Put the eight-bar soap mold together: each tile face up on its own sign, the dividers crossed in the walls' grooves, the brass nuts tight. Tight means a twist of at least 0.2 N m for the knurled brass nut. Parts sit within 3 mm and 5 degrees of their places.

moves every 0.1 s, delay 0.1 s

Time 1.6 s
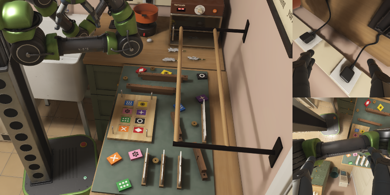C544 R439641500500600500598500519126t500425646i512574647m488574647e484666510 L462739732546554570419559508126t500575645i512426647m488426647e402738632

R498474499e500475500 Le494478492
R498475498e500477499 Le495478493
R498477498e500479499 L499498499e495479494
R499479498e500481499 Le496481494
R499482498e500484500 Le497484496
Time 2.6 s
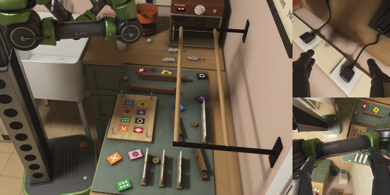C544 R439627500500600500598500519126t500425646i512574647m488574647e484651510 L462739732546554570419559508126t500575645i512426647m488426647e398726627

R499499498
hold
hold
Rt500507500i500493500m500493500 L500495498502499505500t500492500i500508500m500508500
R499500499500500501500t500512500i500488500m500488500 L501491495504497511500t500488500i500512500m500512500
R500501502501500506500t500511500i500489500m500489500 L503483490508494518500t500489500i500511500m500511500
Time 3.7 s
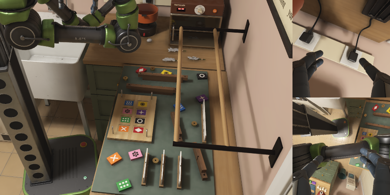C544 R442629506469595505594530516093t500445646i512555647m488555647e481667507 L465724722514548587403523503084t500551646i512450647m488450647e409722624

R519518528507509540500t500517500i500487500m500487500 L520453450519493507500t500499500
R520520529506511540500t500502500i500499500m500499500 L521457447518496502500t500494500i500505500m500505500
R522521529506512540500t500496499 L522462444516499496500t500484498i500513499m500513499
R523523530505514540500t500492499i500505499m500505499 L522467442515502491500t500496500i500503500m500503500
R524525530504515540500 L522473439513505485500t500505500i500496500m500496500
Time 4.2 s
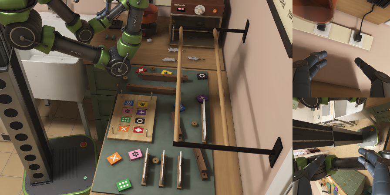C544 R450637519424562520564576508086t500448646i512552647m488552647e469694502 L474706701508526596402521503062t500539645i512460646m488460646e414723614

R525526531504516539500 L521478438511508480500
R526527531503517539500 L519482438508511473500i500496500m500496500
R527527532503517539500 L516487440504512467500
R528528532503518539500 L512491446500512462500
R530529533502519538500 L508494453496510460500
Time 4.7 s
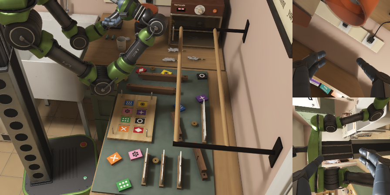C544 R461646532410511541514599503088t500447645i512552646m488552646e450715498 L483699676528508596419555519076t500547646i512454647m488454647e408727603

R533531533501520538500 L504497463492507459500
R535533534501520537500 L500499471488504460500
R538535534500521537500 L497502480485500461500
R540537534499523536500 L496505488483496462500
R541538534497524535500 L496508496480491464500
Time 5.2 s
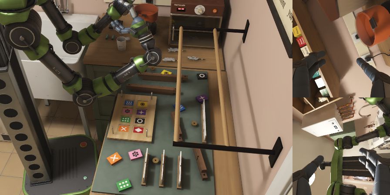C544 R476659547432467565463592508088t500447645i512552646m488552646e430727495 L484699664535505593462592510076t500547646i512454647m488454647e401730600

R542540534496525534500 L497510502479488467500
R542540534494525533500 L500509504479486470500
R542541534493526532500 L504508503480486472500
R541540533491527531500 L509505496481485472500
R540538531488528530500 L512501489481484471500
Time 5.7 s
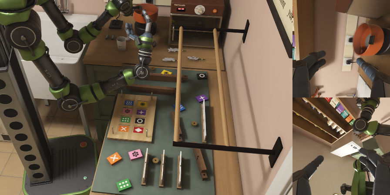C544 R495675561479451585429567522088t500447645i512552646m488552646e414732493 L484703665522519596507598479076t500547646i512454647m488454647e404729602

R538536529486528529500 L512500484480482471500
R537536527483528528500 L511501483478480471500
R536538526480527527500 L508505484476478474500
R537541525478526526500 L507507485474477476500
R536544525475523525500 L507511485472476480500
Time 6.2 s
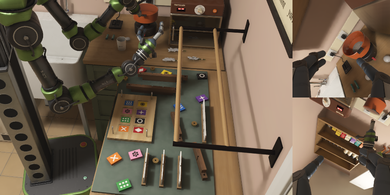C544 R513692573530475592419544538088t500447645i512552646m488552646e406734493 L489705658507543590551576460076t500547646i512454647m488454647e413725603

R535547525473520523500 L508513484470476483500
R534550525470518523500 L509514480469478486500
R533551524468516524500 L509515475468482489500
R530549521467515524500 L509517465470486491500
R526547518467514525500 L508519456471490493500
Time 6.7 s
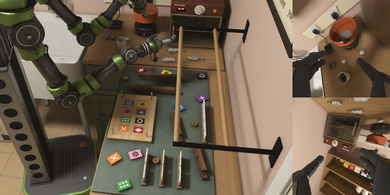C544 R528714583553526581417534544088t500447645i512552646m488552646e415731501 L493712649495577564576544453077t500547646i512454647m488454647e421721607

R521544514467512526500 L505521446475492494500
R517541510468511527500 L501523442478493494500
R512539506468510528500 L496528443481491495500
R506538504469509529500 L492532450482490496500
R501538501470508530500 L489536463483490498500
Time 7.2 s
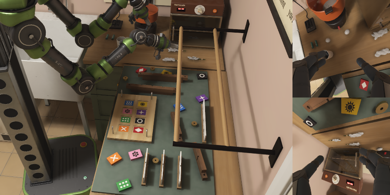C544 R536733587544575550413521544088t500447645i512552646m488552646e431722517 L493723627495593537585523452077t500547646i512454647m488454647e416724603

R496538499471508531500 L488539477482492498500
R491538495471508531500 L487544493481494498500
R487536492472508529500 L486548505479497497500
R485530490476508524500 L485545512480498496500
R486522489481506519500 L486537513482499495500
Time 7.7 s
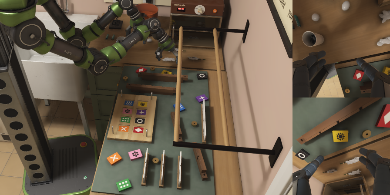C544 R532750585510599511413503549088t500447645i512552646m488552646e445705532 L488741623496599510589508455077t500547646i512454647m488454647e403729604

R489512491488504512500 L491523508
R494505494 L495511503494500497500
L498503500498500499500
hold
hold
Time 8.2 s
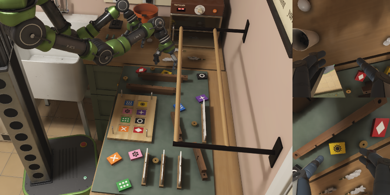C544 R529753582499600500415499552088t500447645i512552646m488552646e449700535 L486747625500600500589500455077t500547646i512454647m488454647e398731605

hold
hold
hold
R498498498
hold
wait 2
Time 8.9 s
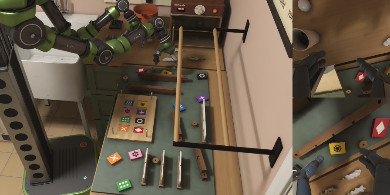C544 R529753582499600500415499552088t500447645i512552646m488552646e449700535 L486747625500600500589500455077t500547646i512454647m488454647e398731605

R498499499 L498499499
R497499501 L496499500 B501500499
R495499504 L493499502 B502499496
R493499507500499500500 L490499505500499500500 B504499493
R490499511500498500500 L487499508500498500500 B505499491
R487499515500497500500 L483499511500497500500 B507499489
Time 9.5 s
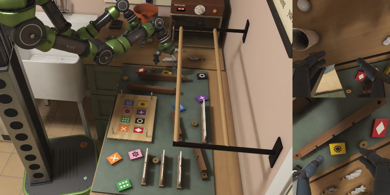C544 R530753582499600500415499553088t500447645i512552646m488552646e449700534 L486747624500600500589500455077t500547646i512454647m488454647e399731605

R483499519500496500500 L479499514500496500500 B508498486
R481499522500496500500 L475499517500496500500 B509497483
R478500525500495500500 L472500518501495500500 B510497482
R476499527500495500500 L469499520501495500500 B511497481
R474499530500495500500 L467499522501495500500 B512497479
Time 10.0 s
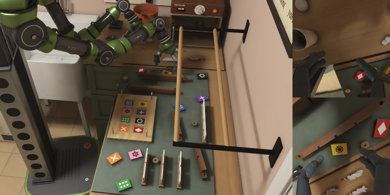C544 R530753581500600500415500553088t500447645i512552646m488552646e450700533 L487747624500600500589500454077t500547646i512454647m488454647e402733602

R474499532500495500500 L466499524500494500500 B513497478
R473499534500494500500 L464499524500494501500 B513497477
R472499534500494500500 L464499525500494501500 B513497477
R471499534501494500500 L463499525500494501500 B513497477
R471498534501494500500 L462499525500494500500 B513496477
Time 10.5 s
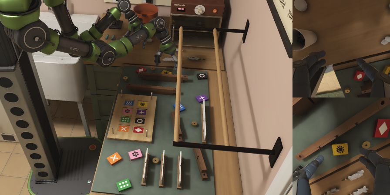C544 R531753581499600499415500553088t500447645i512552646m488552646e452699531 L488747624500600499589500454077t500547646i512454647m488454647e406734597

R472499534501494500500 L463499524500494500500 B513496477
R473499532500494500500 L465499523501494500500 B512497478
R475499530500494500500 L467499522501495500500 B511497480
R476499529500495500500 L469500521501495500500 B511497481
R478499526500495500500 L471499520500496500500 B510498483
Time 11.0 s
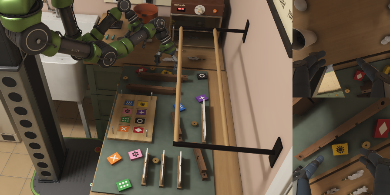C544 R531753581500600500415500553088t500447645i512552646m488552646e453698530 L488747623500600500589500454077t500547646i512454647m488454647e410735590

R480499523500496500500 L474499517500496501500 B509498485
R483499520500496500500 L478499515500496501500 B507498487
R485499516 L481499512 B506498489
R488499512500498500500 L485499509501498500500 B504499492
R491499509 L489499506 B503500495
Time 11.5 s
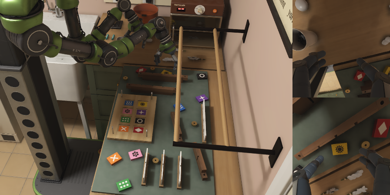C544 R530753581499600500415500553088t500447645i512552646m488552646e454698529 L487747624500600499589500455077t500547646i512454647m488454647e413735586

R494499505500499500500 L493499503500499500500
hold
L498500500
hold
hold
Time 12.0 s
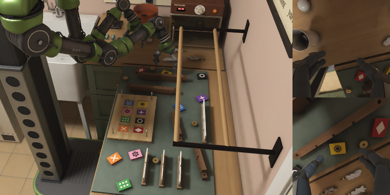C544 R529753582499600500415500553088t500447645i512552646m488552646e454697530 L486747625500600499589500455077t500547646i512454647m488454647e413735585

hold
hold
hold
R499496500
R499495500
R499497501
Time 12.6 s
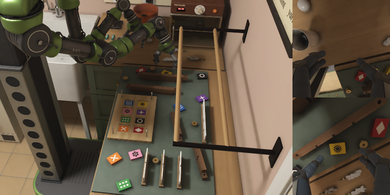C544 R529753582499600500415500553088t500447645i512552646m488552646e454697530 L486747625500600499589500455077t500547646i512454647m488454647e413735586

R499503500
R499506500
R499507499
R499505499
hold
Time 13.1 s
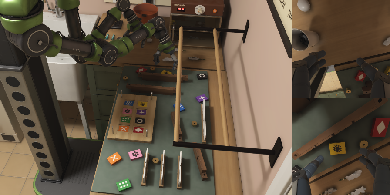C544 R529754583499600500415500553088t500447645i512552646m488552646e454697530 L486747625500600500589500455077t500547646i512454647m488454647e413735586

hold
hold
hold
R500505496t500505500i500494500m500494500
R502511493501499499500
R503517491t500505500i500494500m500494500
